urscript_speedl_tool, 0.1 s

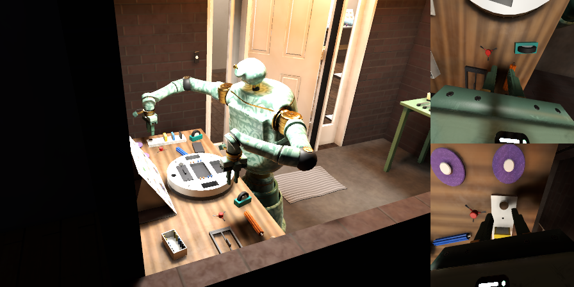R -376 931 1805, 0 100 0, -60 0 80, 40. L 98 843 1182, 0 100 0, 93 0 37, 24. Base. Camera 1022, 1 49 87, 100 -3 0

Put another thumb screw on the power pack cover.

speedl(in_tool([0.002, 0.015, 0.083, -0.03, -0.04, -0.36]), a=5) # right
rq_move(161) # right
speedl(in_tool([0.000, 0.000, 0.000, 0.00, 0.00, 0.00]), a=5) # left
rq_move(200) # left
set_base([0.000, 0.000, 0.00])
